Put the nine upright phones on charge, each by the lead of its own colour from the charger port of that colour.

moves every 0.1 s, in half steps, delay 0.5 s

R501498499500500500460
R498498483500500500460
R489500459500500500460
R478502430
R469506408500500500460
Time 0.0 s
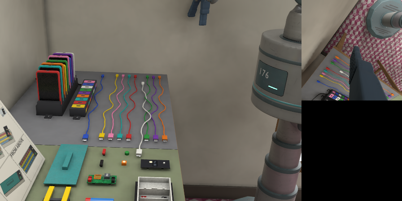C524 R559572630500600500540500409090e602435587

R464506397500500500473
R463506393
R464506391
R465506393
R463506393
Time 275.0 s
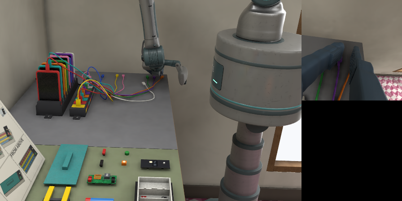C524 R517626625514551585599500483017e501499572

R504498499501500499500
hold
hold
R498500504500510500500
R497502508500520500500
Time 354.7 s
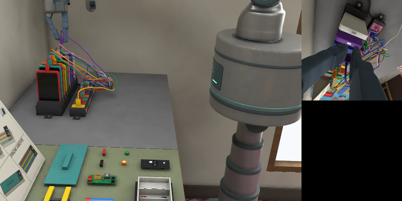C524 R419585577509595469599496515010e502498573

R506498497
hold
hold
hold
hold
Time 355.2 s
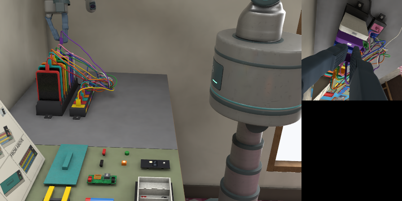C524 R419585577508595468599496515010e502497573

hold
R504514496503502497500
R506532497506504495500
R504538496506502495500
R503526497503500497500
R506516497
R506510497
R504506499
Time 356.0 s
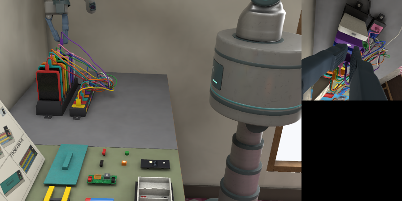C524 R419589577510595470599494513010e501500573

R503504497
R503504494
R505506490500500500500
hold
hold
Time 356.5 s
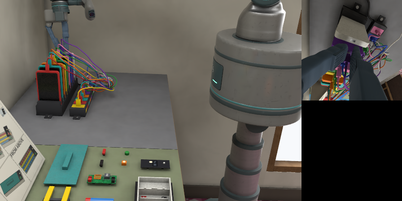C524 R419593577511595471599493513010e501504572

hold
hold
hold
hold
R504508496
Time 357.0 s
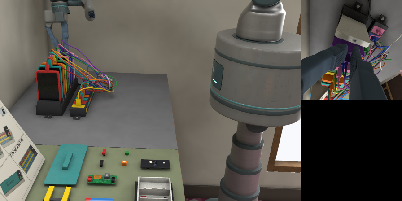C524 R419594576511595471599493513010e500504572

R504514496
R504518496
R504518496
hold
hold
R504510496
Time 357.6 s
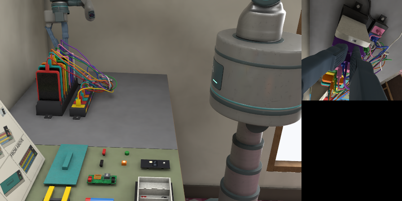C524 R419594576511595471599493513010e500505572

R506504495
R506502495
hold
R506502497
hold
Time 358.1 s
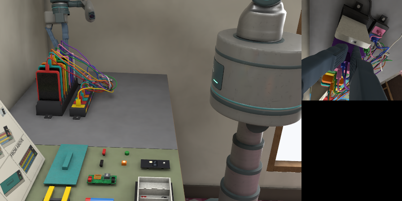C524 R419595576510595470599493514010e500506572

R506502497500500500510
R506502497500500500507
hold
hold
R506502497501500499500
hold
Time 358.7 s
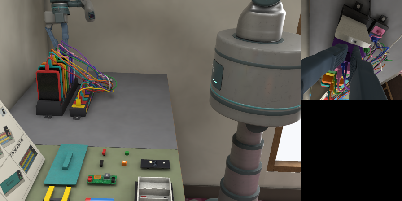C524 R419595576511595470599493513010e500505572

hold
hold
R504496496
R504484496
R506468497
R504446499
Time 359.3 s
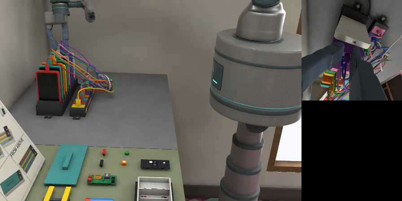C524 R419595576511595470599493513017e500505572

R508430503
R529432514504502496500
R556444530510504493500
R581468545515506489500
R593490555519508488500
R599512558520508487500
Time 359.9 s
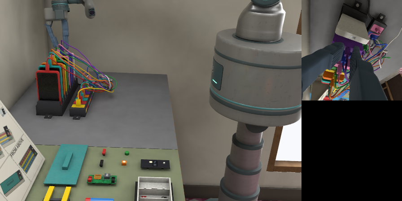C524 R420590576511595471599493513017e501501572

R597524557522508485500
R593540553522508482500
R586558545522510482500
R577576538523510484500
R567586533522508485500
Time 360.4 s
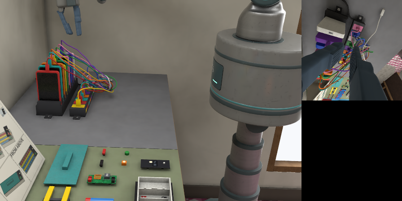C524 R434579585515597479599486508017e508481574

R557588529522506485500
R549588523519506488500
R531588512512504492500
R513582505
R500568500
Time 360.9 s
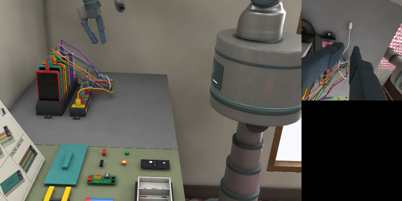C524 R456592599527596495596473496017e512475576

R497550500501500501500
R499526499
hold
hold
hold
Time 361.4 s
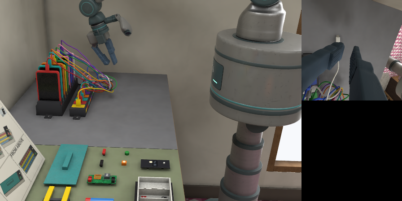C524 R465617604536593505593465488017e506491579

hold
hold
R501496499
R501494499
hold
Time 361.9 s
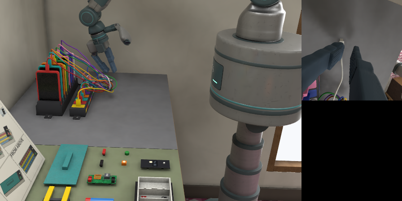C524 R465622604535593506593466487017e505494579

R501496499
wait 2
R501514501500482500500
R498530504500466500500
R498534504500462500500
R498526504500470500500
R501520501501482501500
R501520499
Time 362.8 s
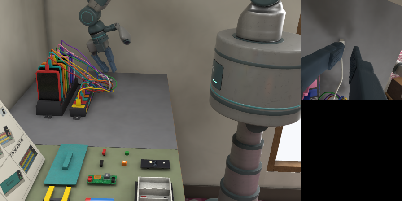C524 R464622605535593506593466488017e505494579

R501518499
R501516499500500500500
R501508499
R503502497
hold
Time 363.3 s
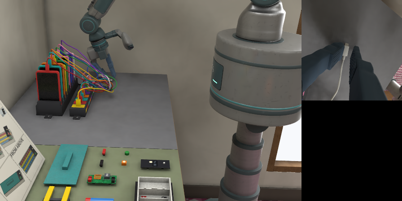C524 R464629606533593514593466511017e503498577

hold
R503500497500500500493
hold
hold
R501496499500500500497
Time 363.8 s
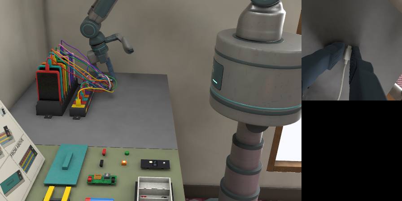C524 R464633606532593515593466512017e503501577

hold
hold
hold
R503498497
R504496502
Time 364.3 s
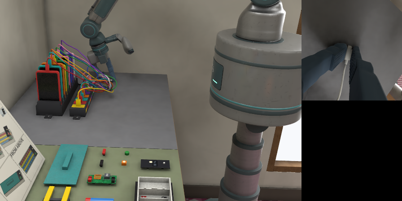C524 R464633606532593515593466512012e503501577

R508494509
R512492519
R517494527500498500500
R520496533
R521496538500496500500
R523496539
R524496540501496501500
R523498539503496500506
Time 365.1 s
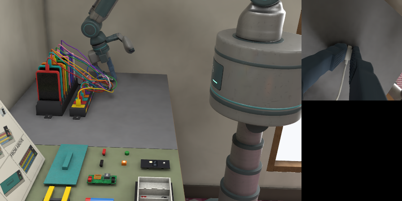C524 R465633609532594514593466512011e504500580

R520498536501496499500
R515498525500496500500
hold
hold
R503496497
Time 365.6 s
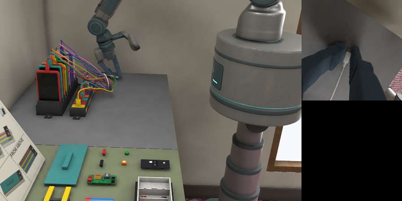C524 R470633618532594515593466515013e506499585

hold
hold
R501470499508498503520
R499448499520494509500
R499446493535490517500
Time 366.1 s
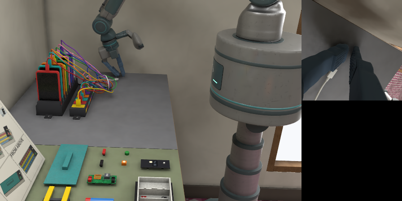C524 R472633623531594516593466517008e507499588

R499464484546486520500
R496482479550484521500
R494490476552484523500
R497496476556484525500
R494494473561482528500
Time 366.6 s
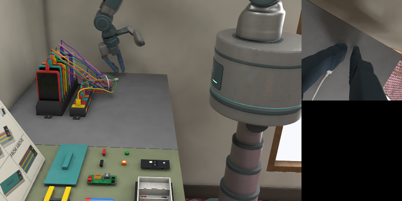C524 R472626624525592529594470516029e508489583

R492494471564482530500
R490492471561482530500
R492492474553484527500
R496492479540486520500
R500494486528492512500
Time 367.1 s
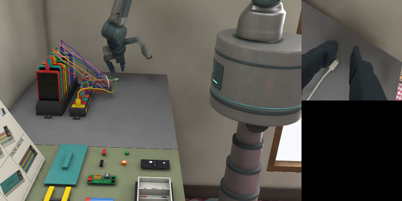C524 R471623618500571571597482518028e503488566

R500496494517496506500
hold
hold
hold
hold
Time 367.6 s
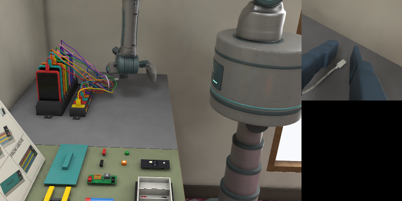C524 R469622612478537590596494526028e497503554

hold
R504498502
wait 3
R503512503499510501503
R504526507499518501500
R501528507499516501500
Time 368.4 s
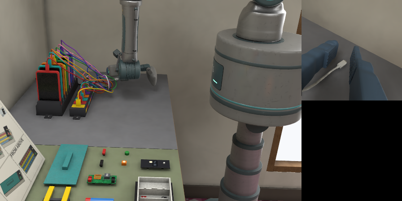C524 R469622612477532592596494527028e497507552

R501518504500508500500
R503512500
R503512500
R501514499
R503512500
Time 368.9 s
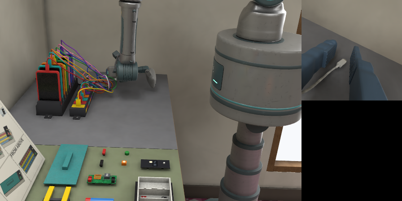C524 R470625613482533593598495521031e496510552

hold
hold
R500498497
R500494494501498501500
R500498494
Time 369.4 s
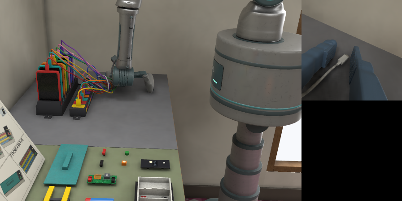C524 R470630613486533593598494517031e496515552

R502504496
hold
hold
R503504500501500501469
hold
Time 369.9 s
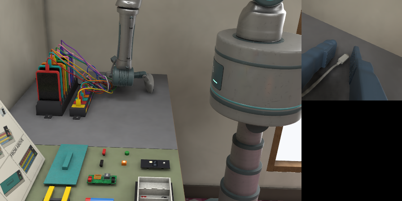C524 R469630613485533593598495518031e496515552

hold
hold
hold
hold
hold
hold
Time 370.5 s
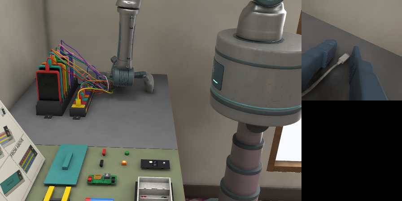C524 R469630613485534593598495518021e496515552

R504502499503500503520
hold
hold
hold
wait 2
R496504501
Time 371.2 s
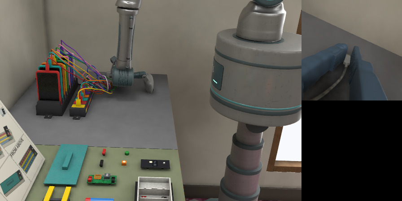C524 R469630613485534593598494518011e496515552

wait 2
R496496501501498501500
R494490500501494501500
R496490498503490500500
R503496497501486499497
R504504499
R503508500500496500500
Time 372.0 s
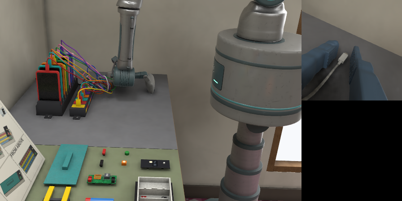C524 R470630613485534593598494518028e496515552

R501506499
hold
hold
hold
hold
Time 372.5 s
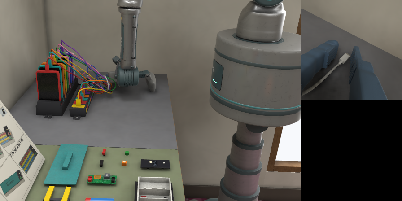C524 R469630613478533592596494525027e496515552

R501504499500498500473
hold
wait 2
R507502499503500500500
hold
hold
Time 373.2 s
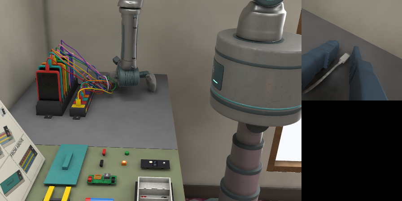C524 R469630613478534591596494526027e496514553

hold
R506502500501500501518
hold
hold
hold
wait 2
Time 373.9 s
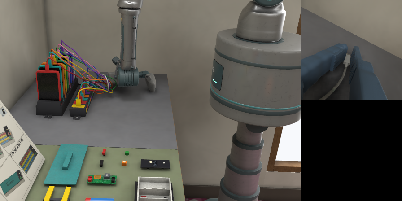C524 R469630612478533592596493526011e496515552

hold
hold
R494498500
R494494500
R496498501
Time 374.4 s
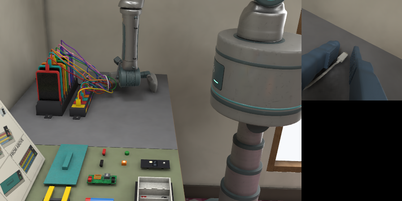C524 R470630612478533592596494526025e496515552

R501504501
hold
hold
R503504500500500500471
hold
hold
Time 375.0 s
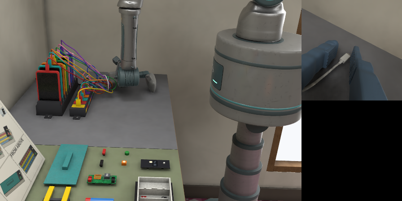C524 R469630612477533592596494526028e496514552

hold
R506502500
hold
hold
hold
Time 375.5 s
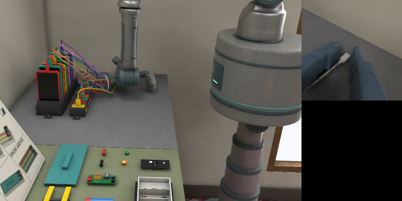C524 R469630612478534591596494526011e496514553

R506502500501500501520
hold
hold
hold
hold
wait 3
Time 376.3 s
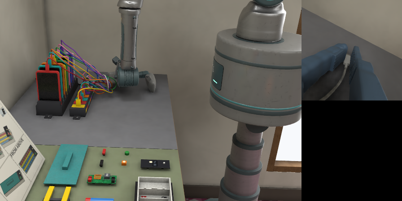C524 R469630612478534592596494526011e496515552

R496498501
R496494501501500501503
R496498501
R503504500500500500500
hold
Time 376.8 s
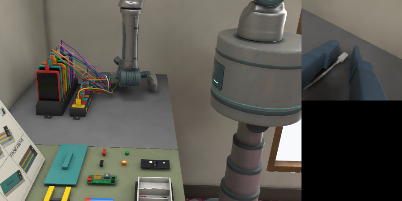C524 R470630612478533592596494526027e496515552

R504504499
hold
hold
hold
hold
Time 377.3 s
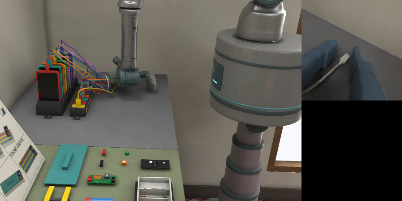C524 R469630613478533592596494526030e496515553

R504504499501500501470
hold
hold
R506502500503500500500
hold
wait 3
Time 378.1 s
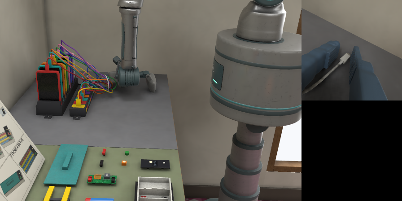C524 R469630613478534591596494526011e496514553

hold
hold
R506502500501500501519
hold
hold
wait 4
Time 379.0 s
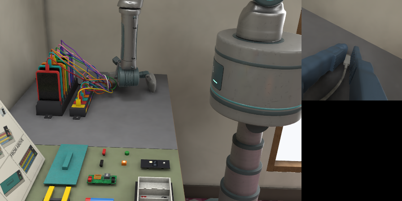C524 R469630612478534592596493526015e496515553

hold
R496498498
R494494497
R495498494
R502502496
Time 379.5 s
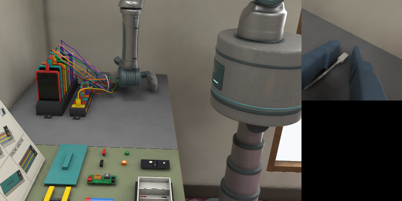C524 R470630613478533592596494526026e496515553

hold
hold
R503502497500500500470
hold
hold
R506502497
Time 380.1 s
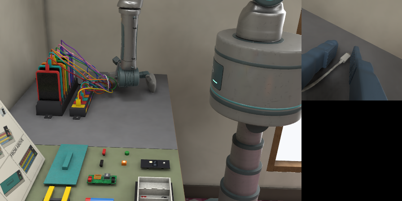C524 R469630612478533592596494526029e496515552

hold
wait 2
R504500499
R504500499
hold
hold
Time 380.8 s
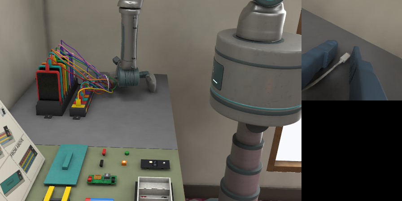C524 R469630612478534591596494526016e496514552

hold
R504476493489500500500
R503450489475502496500
R499430487465504495500
R493428487461506493500
R484428485449508490500
R472428482441510487500
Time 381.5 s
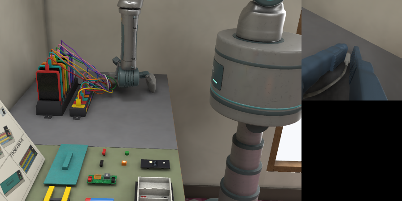C524 R469630612478534591596493526010e496515552

R467430482440508488500
R467438482445506491500
R467442485451506491500
R467446485452506493500
R465448483453506494500
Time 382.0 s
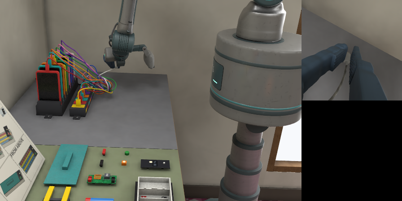C524 R467614608485565575597495523010e503485556

R465450483453506494500
R461452479449506490500
R451452474444506490500
R440458468448506491500
R433466467456504494500
